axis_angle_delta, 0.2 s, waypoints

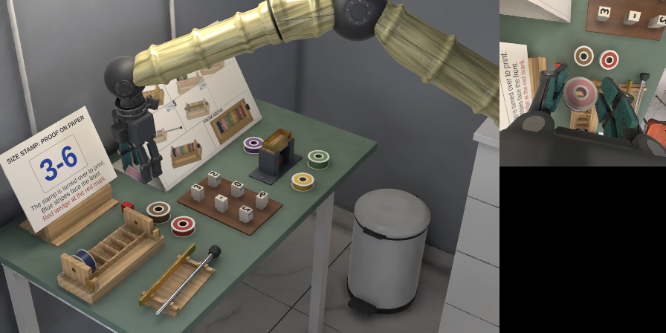R 953 -398 169, -6 -5 -100, -68 73 0, 55. Camera 754 986 1153, -2 -81 -58, -100 3 0

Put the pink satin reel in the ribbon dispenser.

position: 2.8 4.6 -0.4; rotation: 0.68 -0.69 0.25 9.8; gripper: 4.5
